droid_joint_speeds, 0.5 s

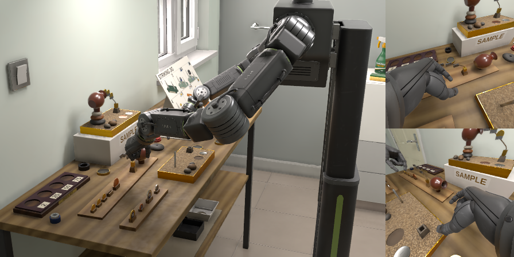R joints 31 48 -66 88 99 -21 1, 475 -128 69, -18 64 -74, 96 27 0, 40, tips 13 3 104, 13 75 105, 5 36 63, -8 34 56, -17 33 50. L joints 37 49 -61 94 59 -37 47, 520 161 107, -14 -51 -85, -99 5 13, 10, tips 12 -23 104, 12 -56 105, 5 -36 62, -8 -34 55, -18 -33 50. Torso joints 869. Base. Camera 52 1550 721, 20 -92 -34, -98 -21 0

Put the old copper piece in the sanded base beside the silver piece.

[0.00, 0.00, 0.00, 0.01, 0.00, 0.00, 0.00, 0.50, 0.000, 0.000, 0.000, 0.000, 0.000, 0.000, 0.000, 0.000, 0.000, 0.000, 0.000, 0.000, 0.000, 0.000, 0.000, 0.04, -0.29, 0.13, -0.87, 0.97, 0.18, -1.38, 0.87, 0.000, 0.000, 0.000, 0.000, 0.000, 0.000, 0.000, 0.000, 0.000, 0.000, 0.000, 0.000, 0.000, 0.000, 0.000, 0.000, 0.000, 0.000, 0.000]
